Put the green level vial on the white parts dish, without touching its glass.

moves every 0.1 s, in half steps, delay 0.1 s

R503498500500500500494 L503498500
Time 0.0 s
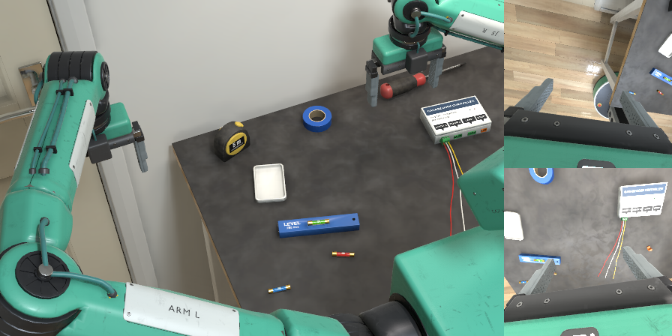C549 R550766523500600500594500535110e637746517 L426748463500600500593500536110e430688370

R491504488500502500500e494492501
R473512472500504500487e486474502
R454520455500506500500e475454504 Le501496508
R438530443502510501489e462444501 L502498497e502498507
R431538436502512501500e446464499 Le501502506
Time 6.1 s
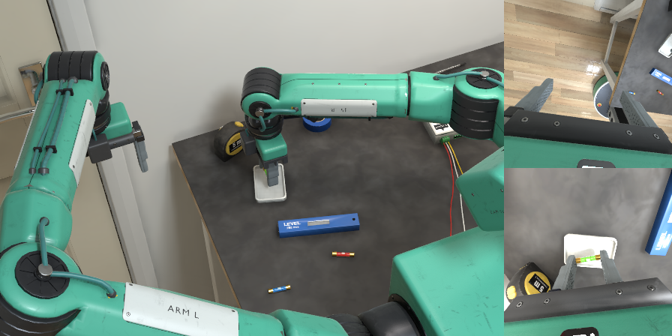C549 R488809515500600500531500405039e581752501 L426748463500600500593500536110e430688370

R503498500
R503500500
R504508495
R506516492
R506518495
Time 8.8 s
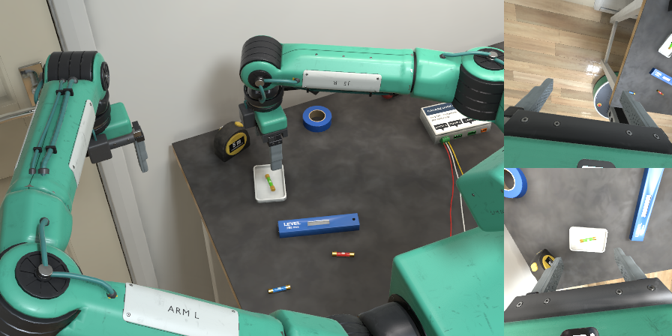C549 R489791514500600500530500405083e582742503 L426748463500600500593500536110e430688370

hold
hold
hold
hold
hold
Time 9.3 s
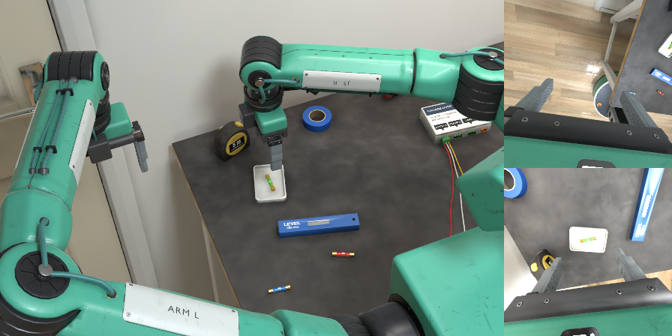C549 R489791514500600500531499405083e581742503 L426748463500600500593500536110e430688370

hold
hold
hold
hold
hold
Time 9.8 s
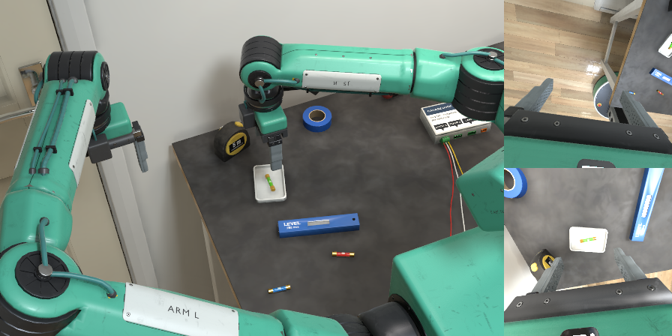C549 R489791514501600500531499405083e581742503 L426748463500600500593500536110e430688370

done
